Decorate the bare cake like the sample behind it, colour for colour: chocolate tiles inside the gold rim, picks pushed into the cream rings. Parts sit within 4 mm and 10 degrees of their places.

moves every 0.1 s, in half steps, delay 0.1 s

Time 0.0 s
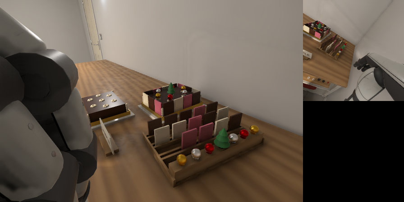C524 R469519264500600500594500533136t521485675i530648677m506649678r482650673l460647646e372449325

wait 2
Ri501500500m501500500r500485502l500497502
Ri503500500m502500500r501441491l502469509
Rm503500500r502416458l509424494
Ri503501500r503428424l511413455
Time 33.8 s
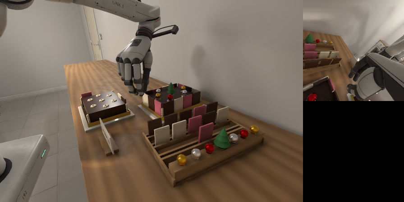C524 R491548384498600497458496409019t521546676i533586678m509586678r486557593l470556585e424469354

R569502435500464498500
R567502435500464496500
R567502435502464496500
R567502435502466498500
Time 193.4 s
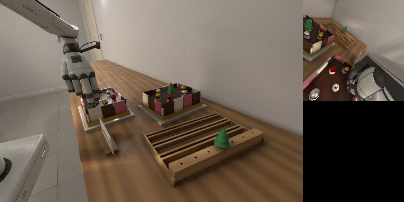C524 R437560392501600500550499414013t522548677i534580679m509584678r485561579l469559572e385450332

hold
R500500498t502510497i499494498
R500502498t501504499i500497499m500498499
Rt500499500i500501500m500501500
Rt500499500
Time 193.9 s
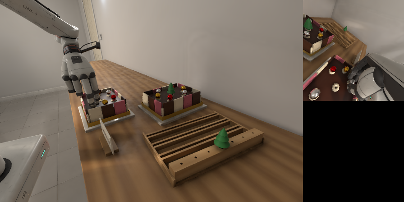C524 R437560392501600500550499414015t522547677i534581679m509585678r485561579l469559572e385450332

Rt500498500i499502500m500502500
R500498498t500498500i500502500m500502500
R500478498t500496500i500504500m500504500
R504452494t500492500i500513499m500509500r500498506l501498505
R523434484t500489500i500516499m500512500r500498505l500498504
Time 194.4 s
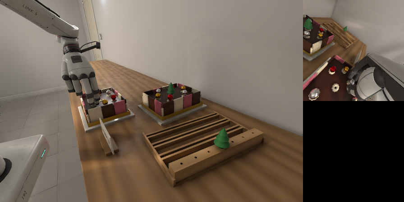C524 R437558392501600500550499414020t521544677i534584679m509588678r485561579l469559572e385450331

R549434470500502500500t500492500i500512500m500509500r501497509l500497508
R572454458500504500500m500504500r501500506l500499504
R586476449i500501500r500500505l501500503
R593492445r500500503l501500502
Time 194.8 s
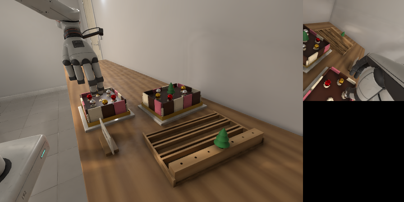C524 R446546386500600500549500413043t521534677i534599678m509599678r486558588l469556579e384449325

R591500443498504498500r499500503l501500502
R591504443r500500503l500500502
R591504445500502498500r500499502l500500503
R593502443500504498500
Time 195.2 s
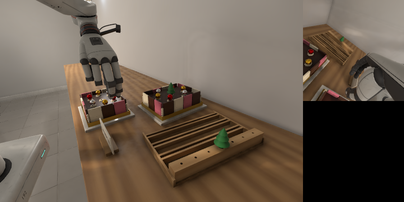C524 R469545373499600500547500412044t521534677i534599678m509599678r486558592l469556582e387449325

R593502443r500499501l501500502
R591504443498502496500l501499501
R593504443498502496500
R593504443498504496500
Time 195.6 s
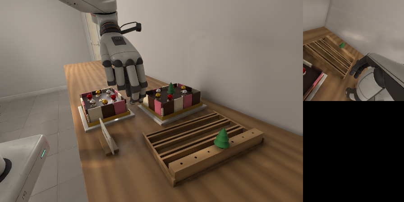C524 R486546363499600500546501411044t521534677i534599678m509599678r486557594l470556584e392450327

R591504443
R589504445498502498500
R591504443500504498500
R593504443
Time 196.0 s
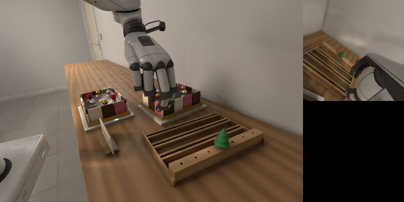C524 R509547350499600500544501410044t521534677i534599678m509599678r486557594l470555585e406453330

R591502443498502496500
R589504443498502496500
R589506445
R584510449500504498500
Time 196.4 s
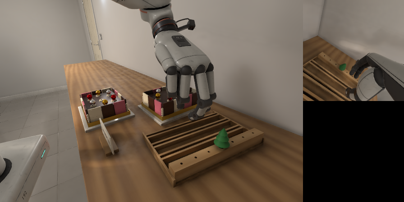C524 R526547339499600500542501409044t521534677i534599678m509599678r486557594l470555585e416457330

R576514454
R553522466498502496500
R530526478
R513518491
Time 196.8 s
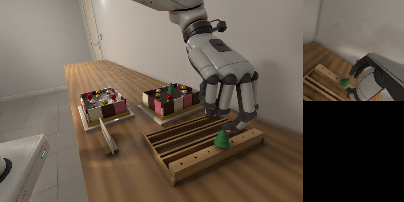C524 R543552329499600500540501408044t521534677i534599678m509599678r486557594l470555585e429464330

hold
hold
hold
hold
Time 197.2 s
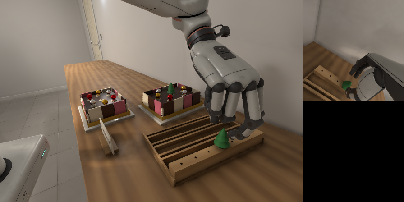C524 R544553329500600500540500408044t521534677i534599678m509599678r486557594l470555585e430465330

hold
hold
R498496500
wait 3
R496518498t500506500i500495500m500495500
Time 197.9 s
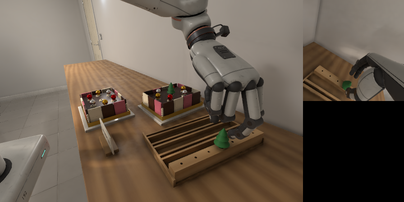C524 R544553329500600500540500408044t521534677i534599678m509599678r486557594l470555585e430465330

R496538496
R496542496i500495500m500495500
R498532498t500505500i500495500m500495500
R498518500t500505500i500495500m500495500
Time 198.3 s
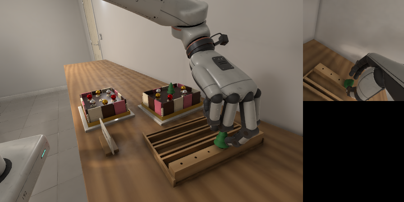C524 R544560328500600500540500408033t521540677i534593678m509594678r486557594l470555585e431466330

R498510500t500505500i500495500m500495500
R498504500t500505500i500495500m500495500
Rt500500499i500495500m500499500
Ri500495500
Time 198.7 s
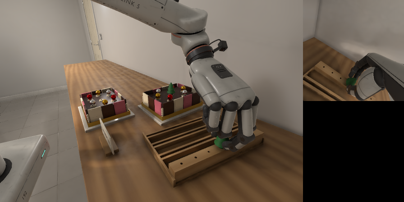C524 R544563328500600500540500408023t522544677i534588678m509589678r486557594l470555585e432466331

Rt500505499i499499500m500498499
Rt501510498i499499499m500496498r500501496l500501497
R498492498r500500496l501501496
R498468498r500500496
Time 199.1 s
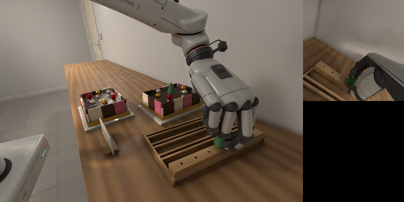C524 R544563328500600500540500408022t522544677i534587678m509589678r486558592l470556583e431466331

R498440500i499497499m499495499r500500496l501501496
R496416500r500500496
R492404505500498500500t500508498i499496499m500494498r500501496l501501497
R470414522r500501496l500501497
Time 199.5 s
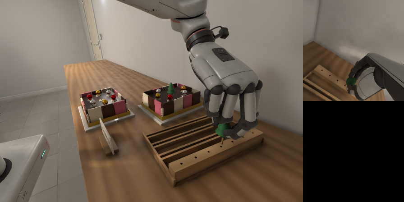C524 R543549328501600500540500408022t522545676i533587678m508589678r486557587l470557578e427463330

R445436540500498502500t500509498r500501496l500501497
R426464552500496502500t500510498i500496499r499501496l500501497
R417484560r499501496l500501497
R415498563
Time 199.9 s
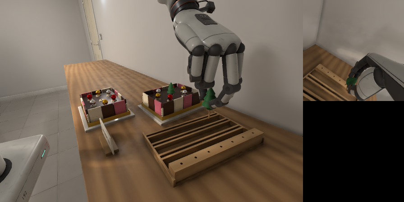C524 R533537336501600500542500409021t522545676i533587678m509589678r486558583l470558575e418458330

R415504563500498502500m499493497r500502498l500501498
R415506559500496502500
R415504559
R413504561502498502500
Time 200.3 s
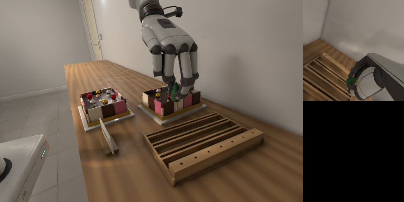C524 R515538350501600499544499410021t522545677i534586678m509589678r486560580l469559572e406453330

R415506561
R417506562502498502500
R415506563
R415504559500498504500
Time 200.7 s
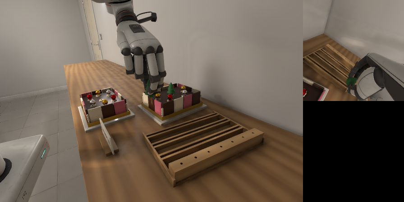C524 R496539364502600500545499411021t522545677i534586678m509589678r486560580l469559572e397451330

R415504559500496504500
R415506561
R415506561502498502500
R415506561502498502500
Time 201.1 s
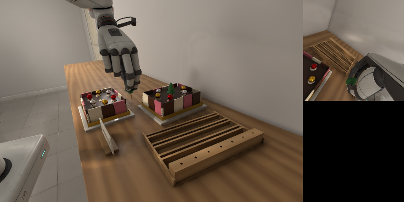C524 R476540379501600499547499412021t522545677i534586678m509589678r486560580l469559572e391450330

R415506561502496502500
R415506561
R417506560502498504500
R421504556502498504500
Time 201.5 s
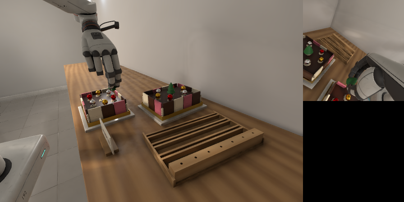C524 R459541391502600499549498413021t522545677i534586678m509589678r486560580l469559572e389450332

R428504552
R443504542502498502500
R460504529
R477502514
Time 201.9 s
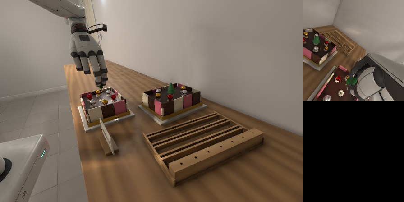C524 R444542403501600499550499413021t522545677i534586678m509589678r486560580l469559572e388451337

hold
hold
hold
Rt499509498r499501499
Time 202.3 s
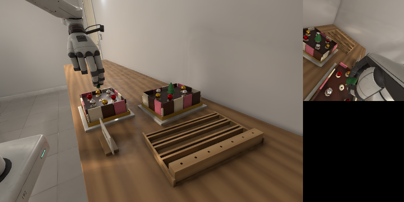C524 R441542405501600500550500413021t522545677i534586678m509589678r486560580l469559572e387451337

hold
hold
hold
R504518504496500504500
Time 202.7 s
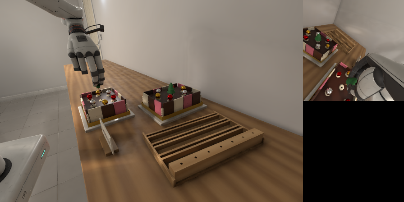C524 R441542405500600500550500413021t521545677i534586678m509589678r485561579l469560572e387451337

R507536511494500506500
R505536508496500506500
R502528500500500502500
R500526496
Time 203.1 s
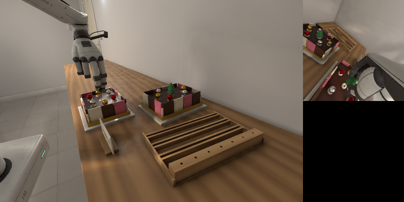C524 R442549407497600496550498413021t521545677i534586678m509589678r485561579l469560572e390453343

R498526498
R500524498
R500520498
R500514498
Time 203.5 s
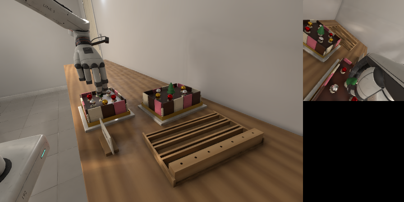C524 R442555406497600497550499413021t521545677i534586678m509589678r485561579l469560572e390454345

R500510498
hold
hold
hold
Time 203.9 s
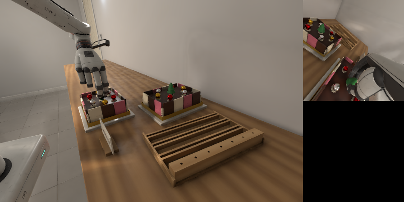C524 R442557406497600497550499413021t521545677i534586678m509589678r485561579l469560572e390454345

hold
R500500498t500505499i500498500m500496499
R500504498t500501500i500499500m500499500
Rt500499500i500501500m500501500
Rt500498500i500503500m500502500
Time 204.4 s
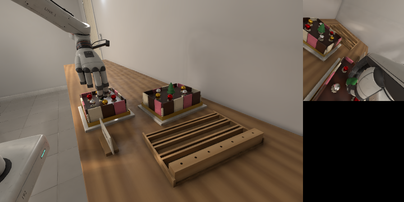C524 R442557406497600497550499413022t521544677i534586678m509589679r485561579l469560572e391454345

Rt500498500i500504500m500503500
R498494498t500497500i500504500m500503500
R498474498t500492500i500509500m500508500r500498505l501498504
R500448498t500492500i500509500l500498504
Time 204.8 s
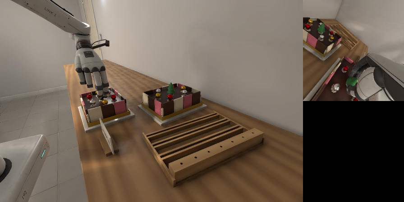C524 R442557406497600497550499413028t521541677i534590678m509592678r485561579l469560572e391454345

R500418498r500498510l501497508
R498402496500500498500r500499507l500499505
R487396489502500498500t501499500r500500505l501500505
R474402478502500498500r500500503l501500502
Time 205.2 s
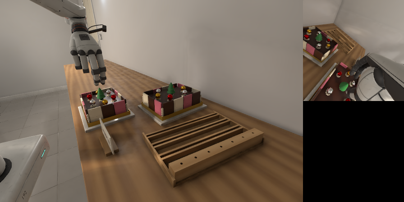C524 R441538406498600498550499414043t521535677i534598678m509599678r486558589l469556580e389452340

R457422462502500496500r500500503l501500502
R445446456l500500502
R453470460r500499502l500500502
R466484471500500500500
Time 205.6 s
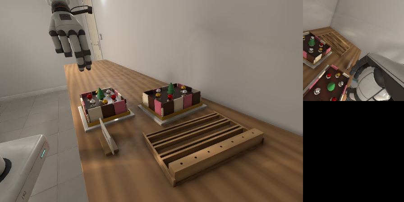C524 R432523398500600500550500414043t521534677i534598678m509599678r486558592l469557583e383449328

R481494482r500499501l501499501
Rl501499501
hold
hold
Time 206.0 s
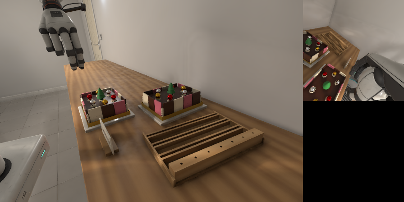C524 R429522396500600500550500414043t521534677i534598678m509599678r486557594l469556584e382448323

hold
hold
hold
hold
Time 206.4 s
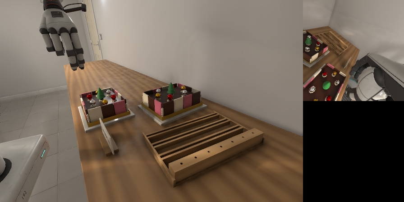C524 R429522396500600500550500414043t521534677i534598678m509599678r486557594l470555584e382448323

hold
hold
hold
hold
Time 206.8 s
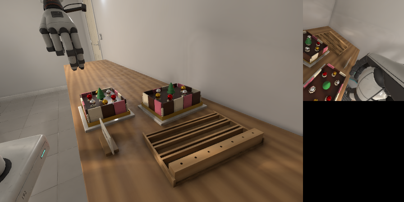C524 R429522396500600500550500414043t521534677i534598678m509599678r486557594l470555584e382448323

done
